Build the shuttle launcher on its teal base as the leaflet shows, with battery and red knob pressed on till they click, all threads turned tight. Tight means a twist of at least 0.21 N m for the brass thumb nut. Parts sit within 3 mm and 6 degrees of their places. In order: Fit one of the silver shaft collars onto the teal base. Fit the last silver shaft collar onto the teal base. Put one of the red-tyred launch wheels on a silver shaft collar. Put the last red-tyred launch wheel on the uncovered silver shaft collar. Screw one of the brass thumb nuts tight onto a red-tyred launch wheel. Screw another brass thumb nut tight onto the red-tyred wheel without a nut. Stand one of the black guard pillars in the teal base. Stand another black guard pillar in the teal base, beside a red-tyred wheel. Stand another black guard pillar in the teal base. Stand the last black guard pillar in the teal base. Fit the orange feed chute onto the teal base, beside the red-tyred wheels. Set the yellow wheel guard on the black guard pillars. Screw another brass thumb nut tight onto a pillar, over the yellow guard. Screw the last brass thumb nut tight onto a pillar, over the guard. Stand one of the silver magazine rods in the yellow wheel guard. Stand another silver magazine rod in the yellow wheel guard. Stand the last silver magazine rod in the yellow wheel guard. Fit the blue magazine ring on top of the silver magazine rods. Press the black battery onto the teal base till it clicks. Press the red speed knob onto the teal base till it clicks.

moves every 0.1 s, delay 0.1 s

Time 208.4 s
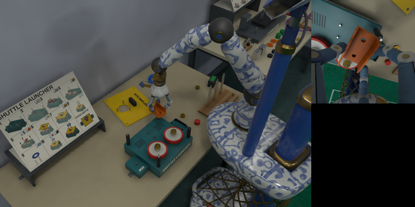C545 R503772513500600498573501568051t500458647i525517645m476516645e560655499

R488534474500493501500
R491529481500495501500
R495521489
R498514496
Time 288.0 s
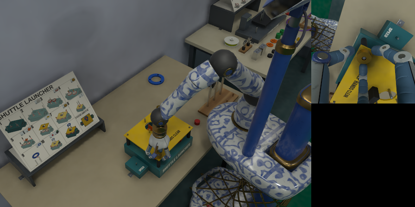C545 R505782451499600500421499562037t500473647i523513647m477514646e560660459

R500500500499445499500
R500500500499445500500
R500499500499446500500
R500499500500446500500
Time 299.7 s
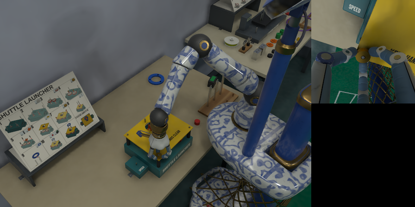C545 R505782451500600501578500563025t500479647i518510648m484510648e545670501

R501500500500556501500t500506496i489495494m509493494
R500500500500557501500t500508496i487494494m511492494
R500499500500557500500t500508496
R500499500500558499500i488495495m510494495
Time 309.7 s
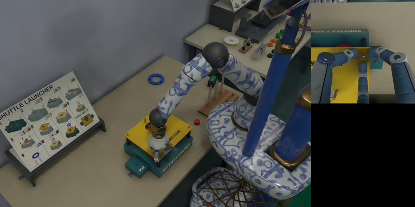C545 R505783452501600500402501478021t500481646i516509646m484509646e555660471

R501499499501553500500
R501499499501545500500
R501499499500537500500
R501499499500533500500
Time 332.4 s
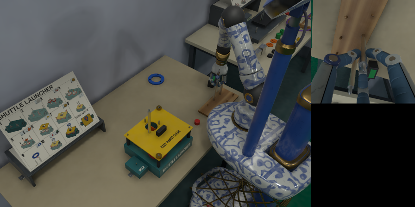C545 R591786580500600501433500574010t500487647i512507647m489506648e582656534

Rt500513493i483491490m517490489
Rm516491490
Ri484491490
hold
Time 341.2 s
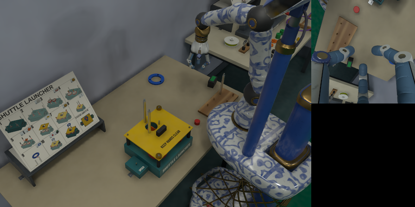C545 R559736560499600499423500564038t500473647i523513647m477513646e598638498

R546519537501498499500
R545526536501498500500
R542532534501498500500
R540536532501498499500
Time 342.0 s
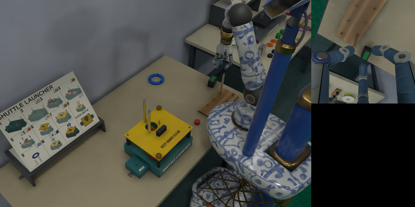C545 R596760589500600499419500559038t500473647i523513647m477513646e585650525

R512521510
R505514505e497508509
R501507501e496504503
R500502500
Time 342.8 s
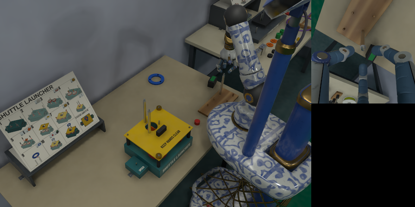C545 R602771594500600500419500558038t500473647i523513647m477513646e585655534

R501528500501499500500t500505500i496498500m504498500
R501530500t500505500i496497500m504498500
R501524499t500505500i496497500m504498500
R500515500t500505500i496497500m504498500
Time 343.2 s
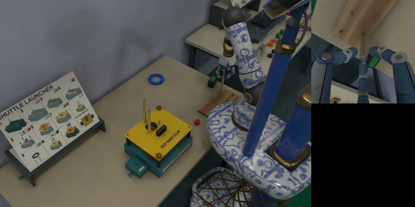C545 R603783594500600500418500557026t500480647i519510647m481511646e584660540

R500507499t500505500i495498500m504498500
R500502500t500505500i495498500m504497500
Rt500505500i495498500m504497500
Rt500505500i495497500m504497500
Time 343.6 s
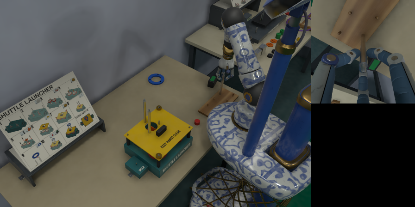C545 R603786594500600501418500557013t500487647i513508647m486508647e584662542

Rt500505500i495497500m504498500
Rt500503498i496497497m504498498
Rt500508495i490494493m510494494
Rt500512493i484491489m516491490
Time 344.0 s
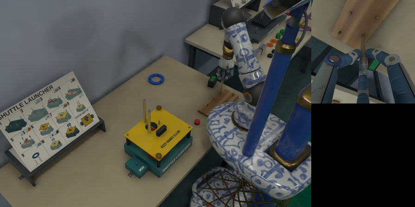C545 R603786594500600501418500557010t500488647i511507647m487507647e584662542

Rt500513493m516491490
Ri484491490
hold
hold
R500491500
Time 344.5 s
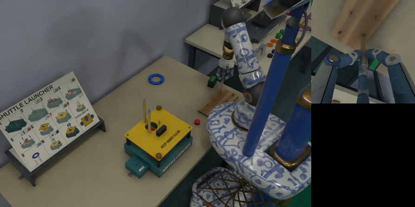C545 R603786594500600501418500557008t500489646i511506646m488507646e584662542

R499479499
R495467495
R490457490e497478468
R484450485e498475460
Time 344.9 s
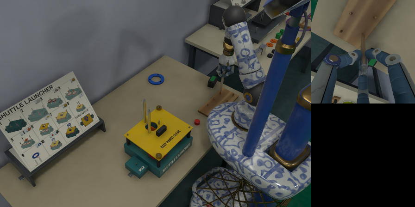C545 R601775592500600501418499557008t500489646i511506646m488507646e584655533

R479447480
R476449476
R472454474499501500500
R466462469
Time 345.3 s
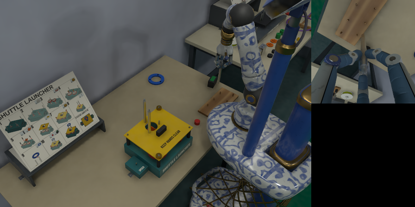C545 R593755584500600502418499557008t500489646i511506646m488507646e587646517

R462471463
R458482459499500499500
R456491458
R456497458499501500500
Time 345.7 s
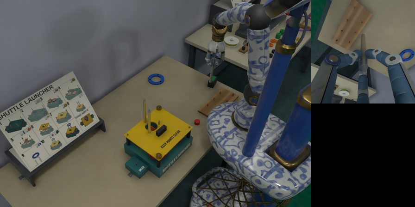C545 R576742569500600502419499558008t500489646i511506646m488507646e597639500

R456499457
R455500457500500500500
R455500457
R456500458
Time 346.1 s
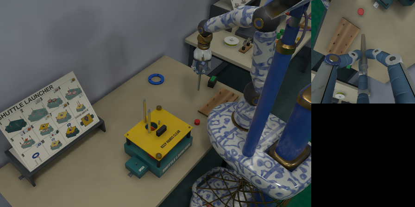C545 R557741550501600502419499559008t500489646i511506646m488507646e602638495

R455500457
R454500456499501501500
R455500458
R455500457e476505488
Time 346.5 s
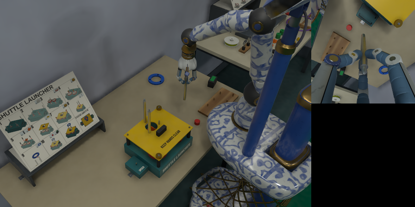C545 R537741531501600502419499559008t500489646i511506646m488506646e596638493

R455500457500500501500
R458500459
R462500463
R469501470
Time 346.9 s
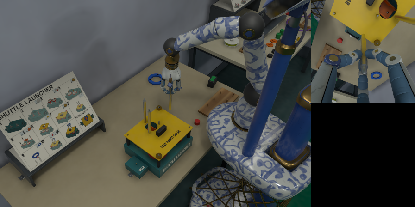C545 R517741513501600503420499560008t500489646i511506646m488506646e585641487

R476503477
R485506486
R493509493
R498506498
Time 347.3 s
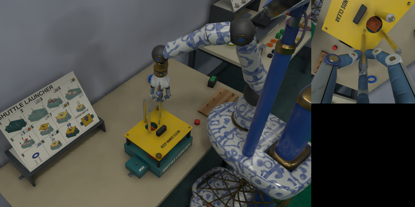C545 R507743503500600502420499560008t500489646i511506646m488506646e577644484

hold
hold
R500500500
R500502499
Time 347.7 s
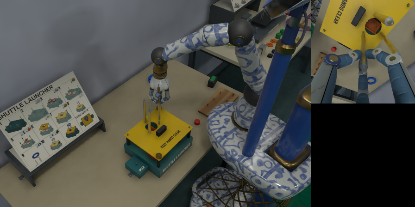C545 R506744502500600502420499560008t500489646i511506646m488506646e576644484

R500503497501501500500t500511494i484492490m516492490
R501504498
R501505499
R500505500
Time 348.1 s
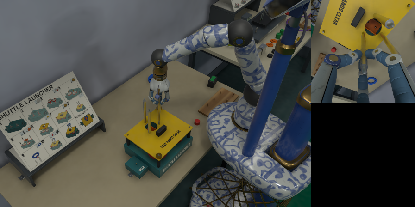C545 R506746501500600503420498560008t500489646i511506646m488507646e576645483

R500505500
R500505500
R500504500
R500504500
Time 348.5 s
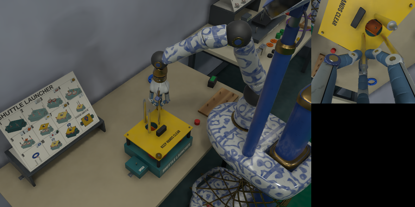C545 R506748501500600503420498560008t500489646i511506646m488507646e575645483

R501505500
R500505501
R500505501
R500505500
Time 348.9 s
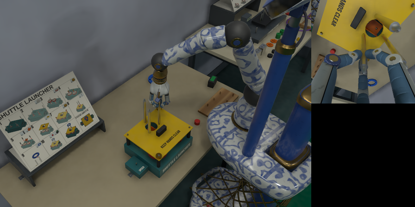C545 R506751501500600503420498560008t500489646i511506646m488507646e573646483

R500505499
R500504500
R500504500
R500504500
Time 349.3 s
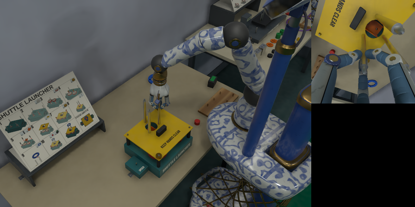C545 R506753501500600503420498560008t500489646i511506646m488507646e573646483

R500504500
hold
hold
Rt500508496i488494493m513494493
R500499500t500503499i496498498m504498498
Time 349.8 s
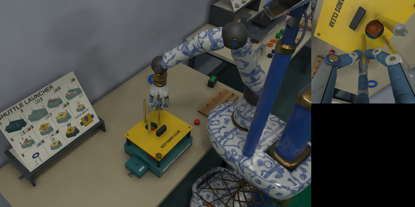C545 R506754501500600503420498560009t500489646i511507646m488507646e572647483

Rt500499500i501500500m499500500
R500498500t500499500i501500500m499500500
R500493500t500498500i501501500m499501500
R500486500t500498499i501501499m498501499
R500476500t500493499i504503499m496503499
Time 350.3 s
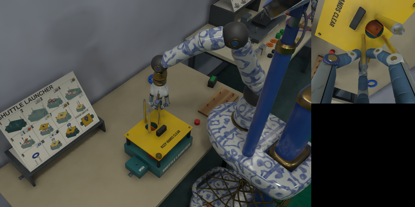C545 R506752501500600503420498560013t500487647i513508647m486508646e573646483

R500470500t500494500i504502500m496503500
R501470500m497502501
R500474500t500498501m499500501
R500482501
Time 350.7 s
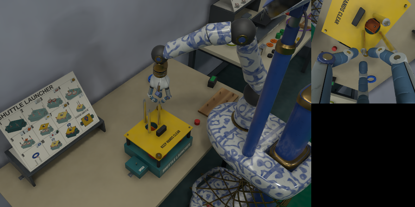C545 R506738501499600503420498560023t500481646i516510646m482510646e579643484

R500489501
R500495500
hold
hold
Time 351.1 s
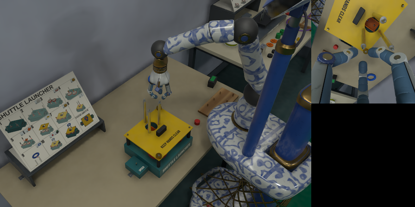C545 R506735501500600503420498560023t500480647i517510646m483510647e580643484

hold
hold
B506500500
B516500500
B525500500
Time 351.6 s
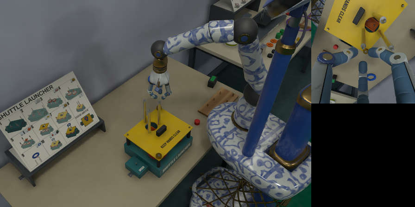C545 R506735502500600503420498560023t500480647i517510646m483510647e580643485

B531500500
B534500500
B534500500
B530500500
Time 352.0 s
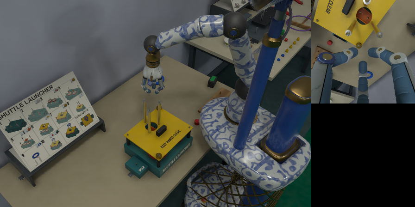C545 R497735512500600503420498560023t500480647i517510646m483510647e572643495

B523500500
B513500500
hold
hold
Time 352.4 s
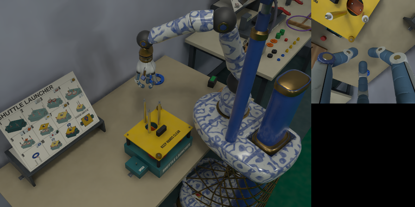C545 R491735521500600503420498560023t500480647i517510646m483510647e565643503

hold
hold
hold
hold
